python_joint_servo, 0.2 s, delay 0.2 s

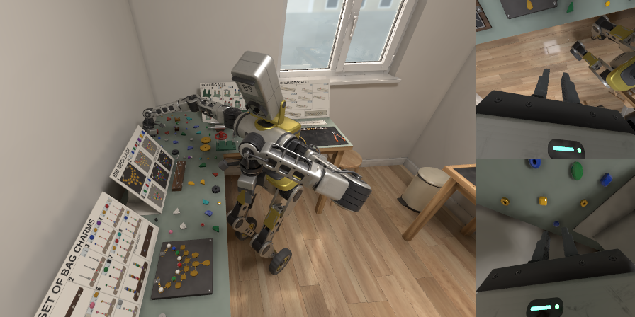R joints 89 86 -105 52 -65 63 131, 382 -687 74, 34 4 -94, -16 99 -2, 24. L joints 124 55 -90 115 120 -106 3, 340 214 317, 0 -1 -100, -87 -49 1, 24. Torso joints 380. Base. Camera 690 561 877, -51 -59 -63, -75 66 -1
right.servo_j([1.552, 1.500, -1.826, 0.909, -1.143, 1.099, 2.282])
right.gripper.move(0.024)
left.servo_j([2.156, 0.959, -1.574, 2.004, 2.096, -1.845, 0.060])
left.gripper.move(0.024)
torso.move(0.380)
base.move(0.000, 0.000, 0.000)

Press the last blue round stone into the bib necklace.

right.servo_j([1.534, 1.457, -1.825, 0.916, -1.233, 1.026, 2.686])
